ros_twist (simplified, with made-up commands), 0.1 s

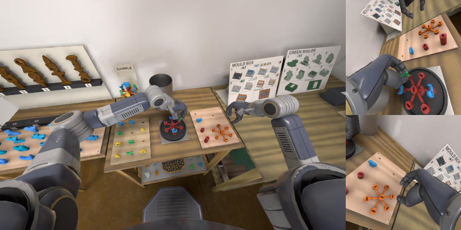R 451 -328 113, 0 0 -100, 99 13 0, 33, tips 14 23 125, 24 70 126, 7 71 125, -10 40 66, -22 39 60. L 492 -61 79, 0 -1 -100, -51 86 -1, 2, tips 15 -39 124, 23 -57 124, 5 -55 125, -10 -43 56, -22 -41 51. Base. Head -3 52. Camera 108 -5 594, 62 -3 -79, -5 -100 0

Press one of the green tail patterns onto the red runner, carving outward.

right_twist: {linear: {x: -0.003, y: -0.001, z: 0.001}, angular: {x: 0.00, y: 0.00, z: 0.00}}
right_gripper: {position: 0.032}
right_thumb: {thumb_x: 0.000, thumb_y: 0.000, thumb_z: 0.000}
right_index: {index_x: 0.000, index_y: 0.000, index_z: 0.000}
right_middle: {middle_x: 0.000, middle_y: 0.000, middle_z: 0.000}
right_ring: {ring_x: 0.000, ring_y: 0.000, ring_z: 0.000}
right_little: {little_x: 0.000, little_y: 0.000, little_z: 0.000}
left_twist: {linear: {x: 0.001, y: 0.002, z: -0.014}, angular: {x: 0.00, y: 0.00, z: 0.00}}
left_gripper: {position: 0.000}
left_thumb: {thumb_x: 0.000, thumb_y: 0.000, thumb_z: 0.000}
left_index: {index_x: 0.000, index_y: 0.000, index_z: 0.000}
left_middle: {middle_x: 0.000, middle_y: 0.000, middle_z: 0.000}
left_ring: {ring_x: 0.000, ring_y: 0.000, ring_z: 0.000}
left_little: {little_x: 0.000, little_y: 0.000, little_z: 0.000}
cmd_vel: {linear: {x: 0.000, y: 0.000}, angular: {z: 0.00}}
head: {pan: 0.00, tilt: 0.00}
